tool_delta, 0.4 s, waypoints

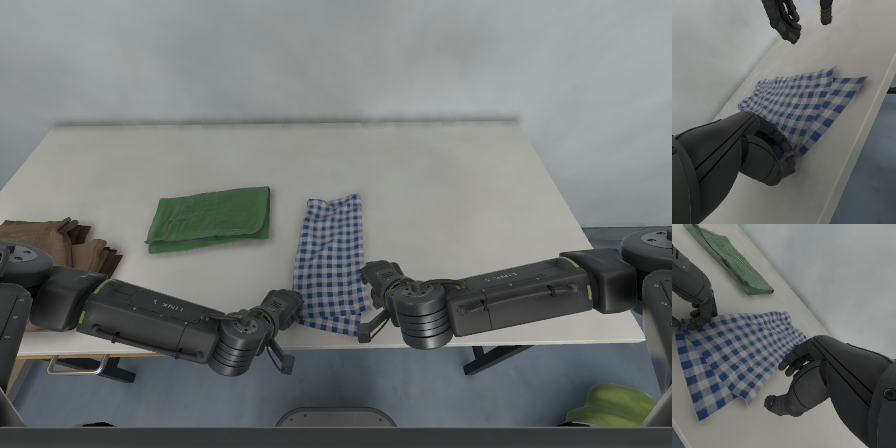R 71 566 241, -2 100 8, -30 -9 95, 37, tips 13 15 105, 18 64 105, 3 64 106, -10 65 102, -24 66 92. L -92 641 215, 3 100 7, -41 8 -91, 9, tips 14 -33 101, 17 -53 104, 3 -57 104, -11 -57 102, -23 -58 92. Base. Head 0 54. Camera 1453, 0 81 58, 100 0 0

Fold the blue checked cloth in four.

R500499499t500500500i500500500m500500500r500500500l500500500 L501495500502500500491t501490497i500508498m500507499r500506500l500506500 B500500500
